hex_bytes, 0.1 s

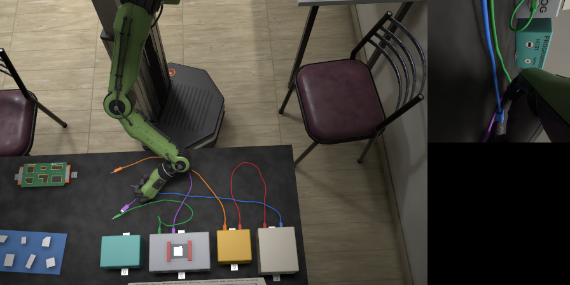R -309 1468 414, -78 59 22, -27 0 -96, 12, tips 17 28 106, 18 66 108, 6 43 74, -10 40 66. Base. Camera 1471, -2 93 37, 100 2 0

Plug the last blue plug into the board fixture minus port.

800800800800800800DF9800800800800800800800800800800800800800800800
